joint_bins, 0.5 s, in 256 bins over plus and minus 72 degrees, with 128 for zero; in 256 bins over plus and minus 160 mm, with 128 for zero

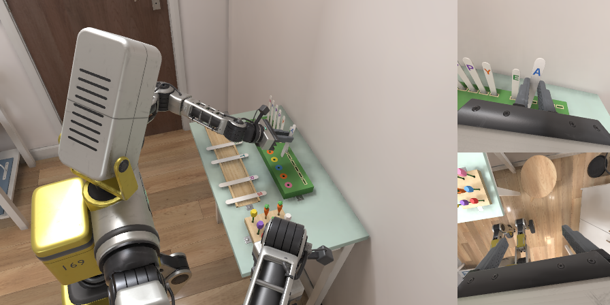R joints -11 115 35 127 122 -91 48, 298 -286 262, 0 0 -100, 0 -100 0, 110. L joints 71 51 -83 105 11 -51 78, 619 203 153, 92 -7 -38, -7 -100 1, 17. Torso joints 350. Base. Camera 114 -502 947, 26 64 -72, 93 -37 1

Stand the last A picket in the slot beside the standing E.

128 128 128 128 128 128 128 255 112 123 134 116 88 139 150 0 128 128 128 128
